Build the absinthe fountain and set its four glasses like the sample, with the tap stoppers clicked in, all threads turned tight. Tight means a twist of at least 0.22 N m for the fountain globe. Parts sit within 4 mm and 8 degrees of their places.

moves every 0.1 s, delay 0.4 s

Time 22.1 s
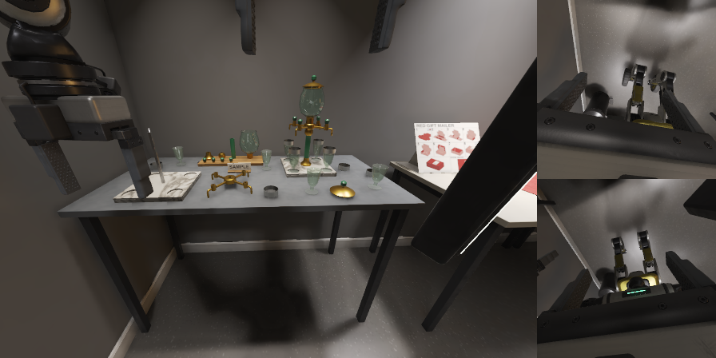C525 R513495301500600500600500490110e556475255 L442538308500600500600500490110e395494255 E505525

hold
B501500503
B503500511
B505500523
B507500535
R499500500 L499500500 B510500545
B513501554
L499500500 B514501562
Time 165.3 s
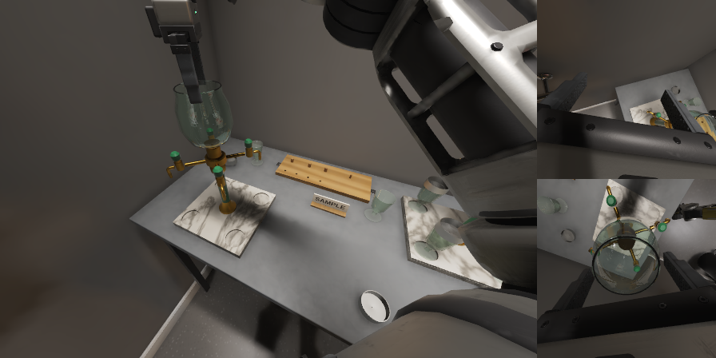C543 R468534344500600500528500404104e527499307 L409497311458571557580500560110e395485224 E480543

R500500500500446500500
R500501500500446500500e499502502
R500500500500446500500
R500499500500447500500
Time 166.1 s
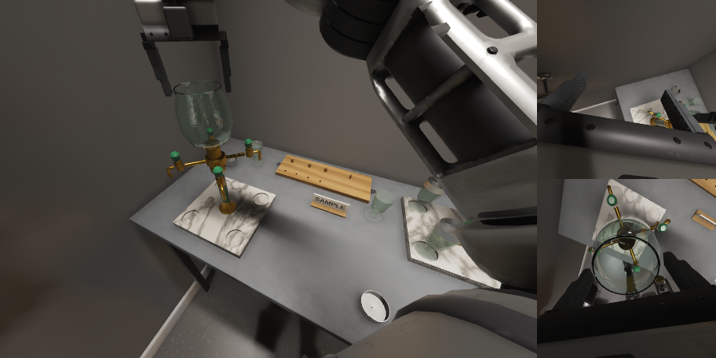C543 R468534344500600500596500529104e528501309 L409497311458571557580500560110e395485224 E480543

R500500500500446500500
R500501500500446500500e500501501
R500500500500447500500
R500500500500447500500
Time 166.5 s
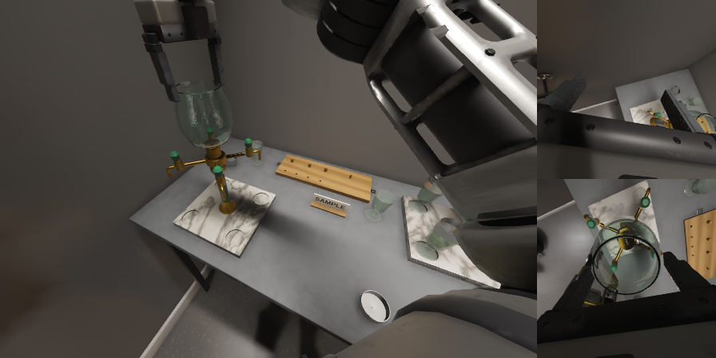C543 R468534344500600500546500589104e527502309 L409497311458571557580500560110e395485224 E480543

R500500500500446500500
R500500500500446500500e501501500
R500500500500446500500
R500500500500446501500
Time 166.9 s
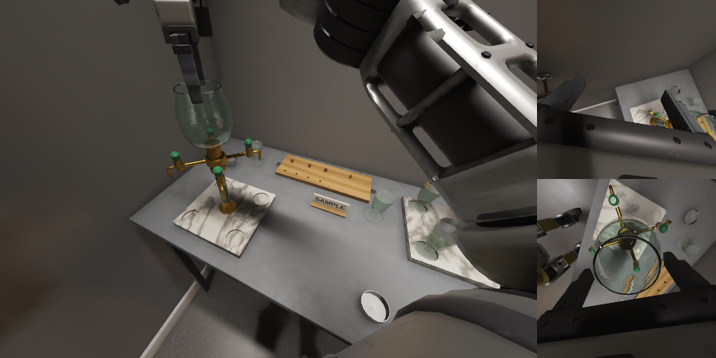C543 R468534344500600499469501595104e527503310 L409497311458571557580500560110e395485224 E480543

R500500500500446501500
R500500501500447500500e501500499
R500500500500447500500
R500500500500446500500
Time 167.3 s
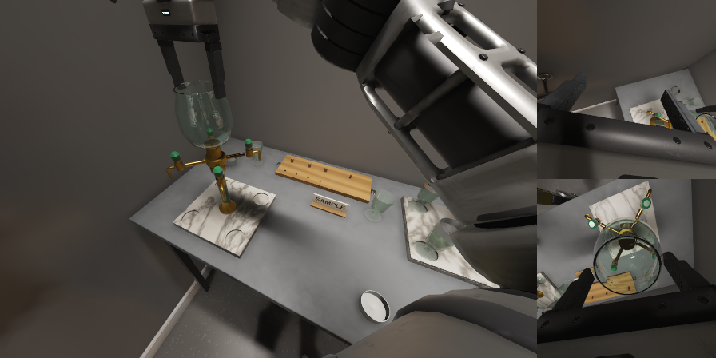C543 R468534344501600500411501545104e527505310 L409497311458571557580500560110e395485224 E480543

R500500500500458500500
R500500500500479500500
hold
R500500500
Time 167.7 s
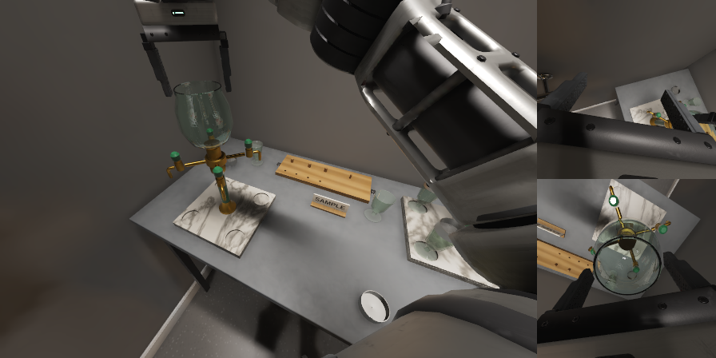C543 R468534344500600500405500468104e527505311 L409497311458571557580500560110e395485224 E480543

hold
R500500500500501500484
R500500500
R500500500500500500500
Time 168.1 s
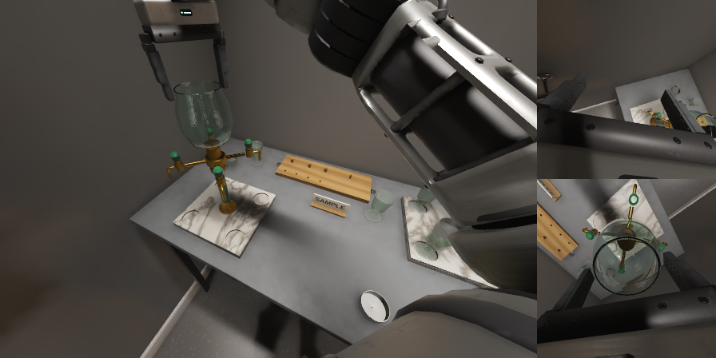C543 R468534344500600500425500434104e526506311 L409497311458571557580500560110e395485224 E480543

hold
R500500500500512500500
R500500500500533500500e501497499
R500500500500548500500
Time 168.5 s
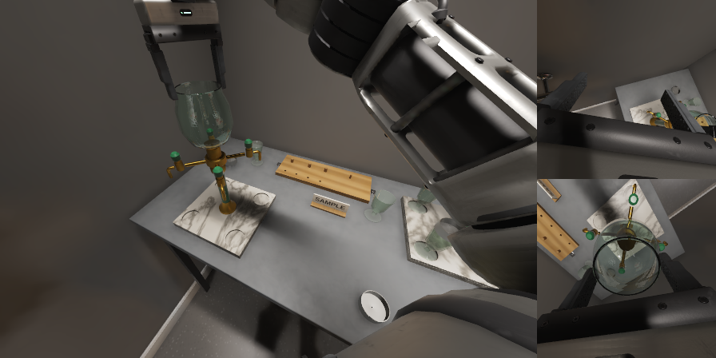C543 R468534344500600500424500435091e526506311 L409497311458571557580500560110e395485224 E480543

R500500500500552500500
R500500500500553500500
R501500501500554500500e501496499
R501500501500554500500
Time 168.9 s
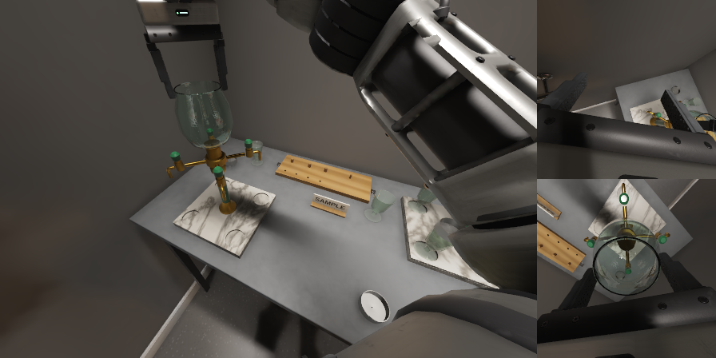C543 R468534344500600500408500462092e526506311 L409497311458571557580500560110e395485224 E480543

R501500500500553499500
R501500500500553499500
R501500500500554499500e501496498
R502500500500554499500
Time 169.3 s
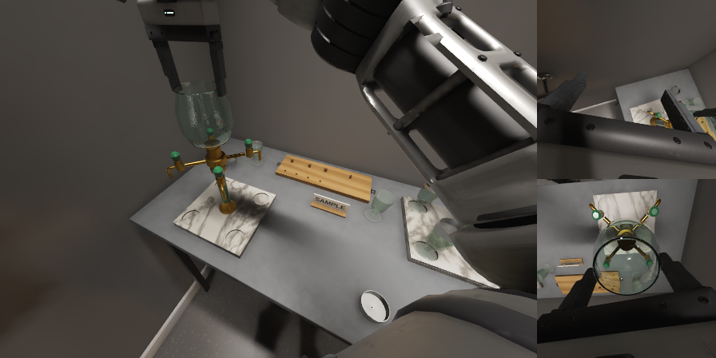C543 R468534344500600499408500538092e527505311 L409497311458571557580500560110e395485224 E480543

R502500500500553499500
R502500500500553499500
R502499500500554499500e500496497
R502499499500554499500
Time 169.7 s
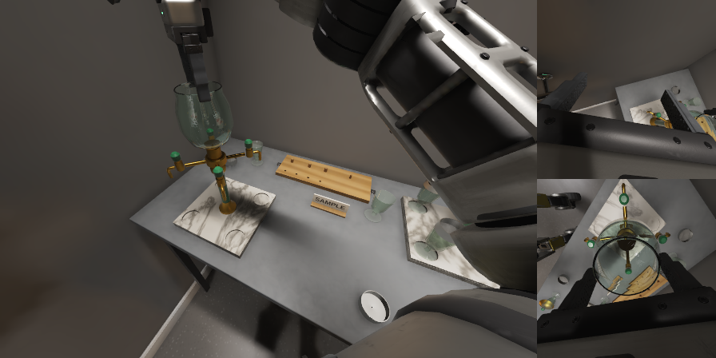C543 R468534344500600500463500593092e527504310 L409497311458571557580500560110e395485224 E480543

R502499499500553500500
R502499499500553500500
R502499499499554500500e499496498
R501499499499554500500
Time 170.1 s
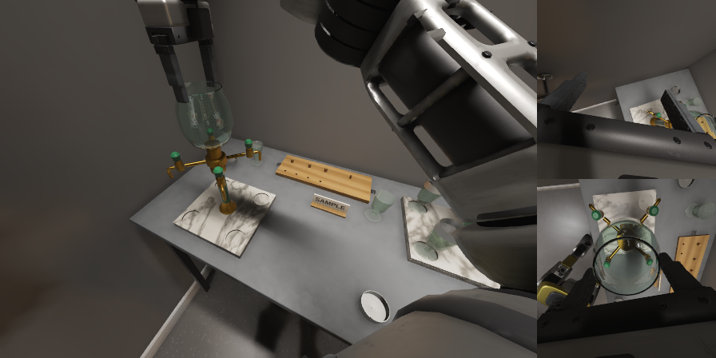C543 R468534344500600500540500592092e527503310 L409498311458571557580500560110e395485224 E480543

R501499498499553500500
R501499498500553500500e500496498
R501499499500554500500
R501499500500556500507
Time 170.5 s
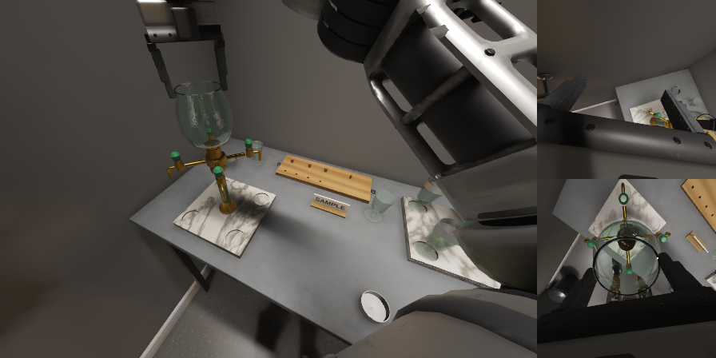C543 R468534344500600500593500536092e528502309 L409497311458571557580500560110e395485224 E480543

R501499500499557500500e499495497
R501500501499546500500
R502500501500524500500
hold
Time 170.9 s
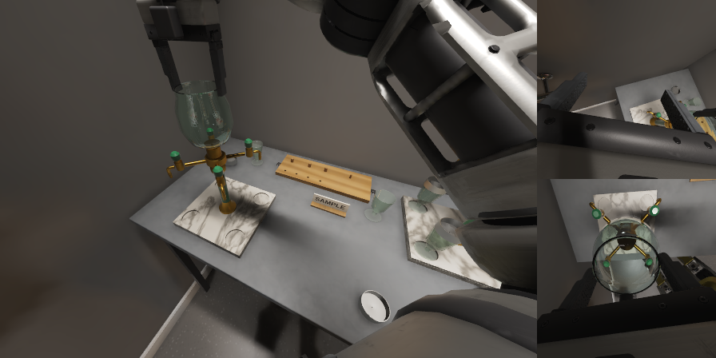C543 R468534344500600500593500463092e528500309 L409497311458571557580500560110e395485224 E480543

hold
hold
hold
hold
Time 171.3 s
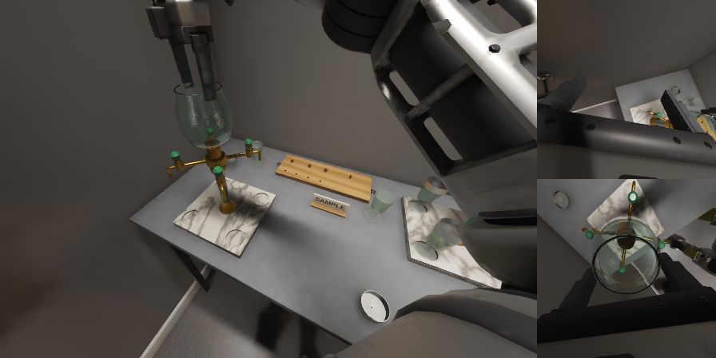C543 R468534344499600500563500423092e527499308 L409497311458571557580500560110e395485224 E480543

R501500500500501499512
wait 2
R500500499500501500500
R499493499
R500480500
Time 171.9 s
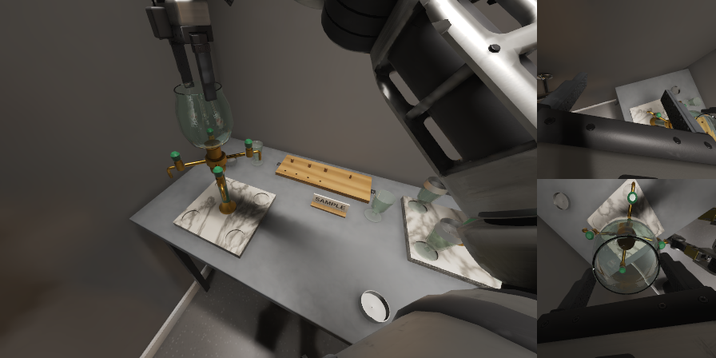C543 R468534344500600500563500422104e527499308 L409497311458571557580500560110e395485224 E480543

R504476492500500501500
R512482477499501502500
R521489465e545482505
R527495458499501500500e549483502
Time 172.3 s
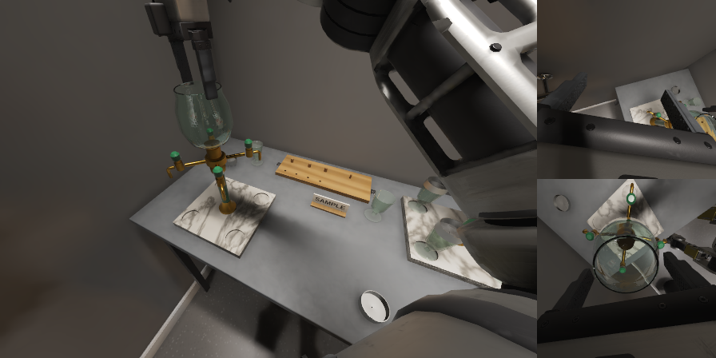C543 R468532344500600500562500422104e527499307 L409497311458571557580500560110e395485224 E480543

R529502456500501498500
R530508457502501496500
R531514464505500493500
R531522475508500490500
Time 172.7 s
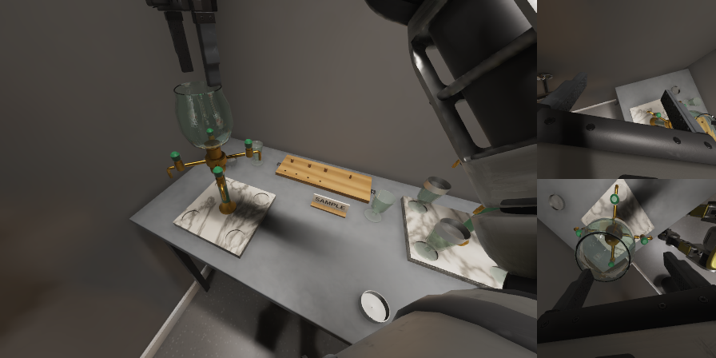C543 R474525333498600499561501421104e536494307 L409497311458571557580500560110e395485224 E480543

R529528486509499487500e512495495
R526531497510499485500e504495496
R526529505511499485500e501491492
R528524509511499486500e501490491
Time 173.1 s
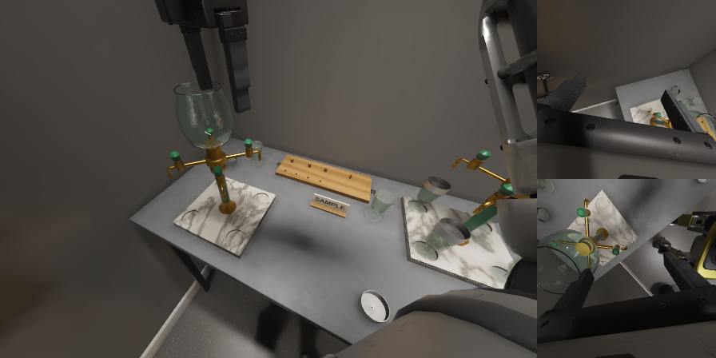C543 R487529317506600505561501421104e553489306 L409497311458571557580500560110e395485224 E480543

R527515511510499487500e501491491
R521504512509499489500e498489490
R513497510506500492500e497489489
R505496505e498493493
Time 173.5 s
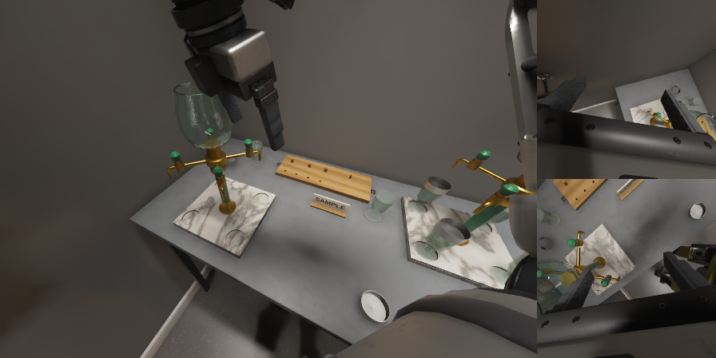C543 R499542316526594521562500421104e556486304 L409497311458571557580500560110e395485224 E480543

hold
R500500501500500500500
hold
B500500498
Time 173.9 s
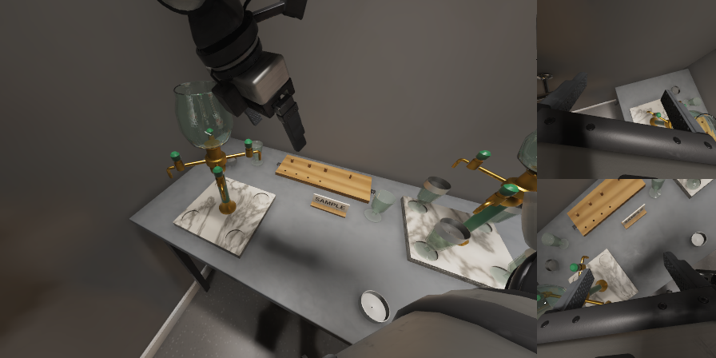C543 R507543320539587531562500422104e556482300 L409497311458571557580500560110e395485224 E480543

B500500491
B500500480
R501500500 L501500501 B500500468
B500500457
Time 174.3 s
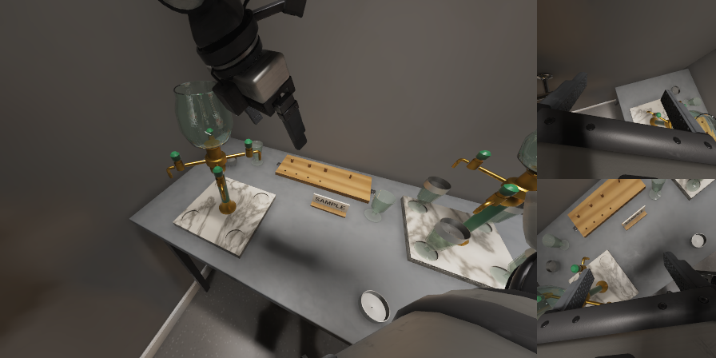C543 R507543320539587531562500422104e556481299 L409497311458571557580500560110e395485224 E480543

R501500500 B500500447
R501500500 L501500501 B500500439
B500500432
B500500427
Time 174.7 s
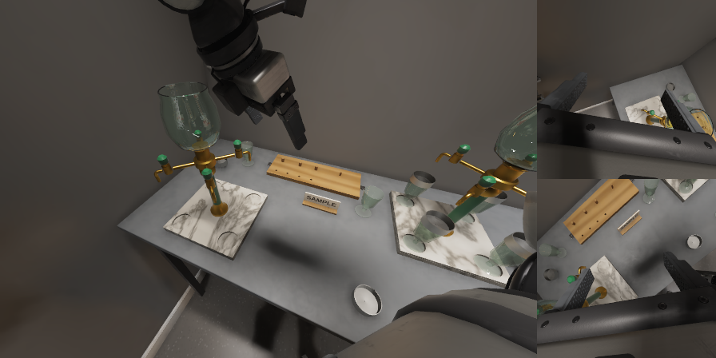C543 R507543320539587531562500422104e555481300 L409497311458571557580500560110e395485223 E480543

B500500423
B500500421
B500500421
B499500423
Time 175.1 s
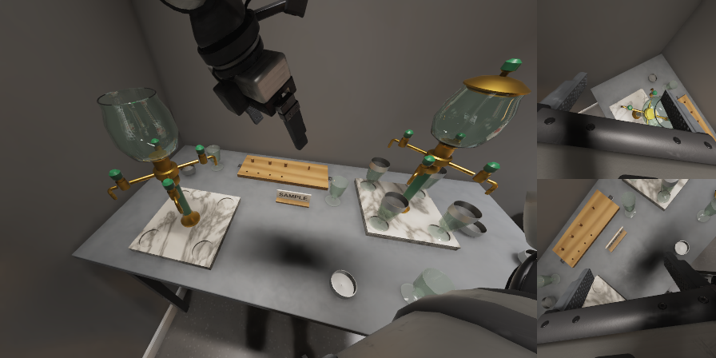C543 R507543320539587531562500422104e554481300 L409497312458571557580500560110e395485222 E480543

B499500426
B500500430
B500500437
B500500445
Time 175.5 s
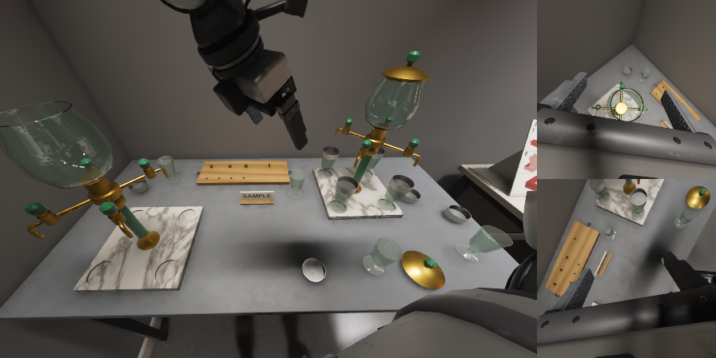C543 R507543320539587531562500422104e554481300 L409497312458571557580500560110e395485221 E480543

B500500454
B500500464
L499500499 B500500475
R499500500 B500500487
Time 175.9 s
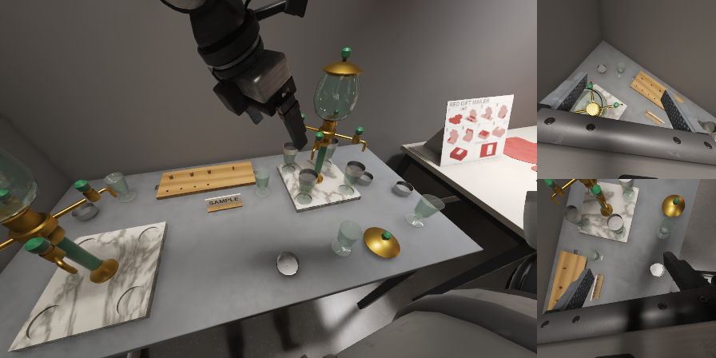C543 R507543320539587531562500422104e554481300 L409497312458571556580500560110e395485222 E480543

hold
L499500499
hold
hold
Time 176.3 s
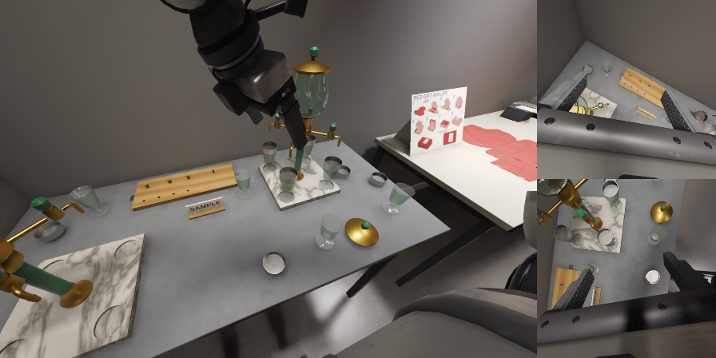C543 R507543320539587531562500422104e556481299 L409497311458571557580500560110e395485224 E480543

R500500500
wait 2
E508500
E531500
E564500
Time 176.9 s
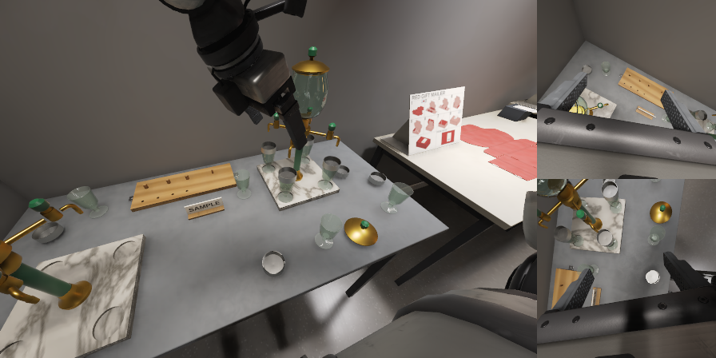C543 R507543320539587531562500422104e556481299 L409497311458571557580500560110e395485224 E480543

E596500
E619500
E625500
E614500
E587500
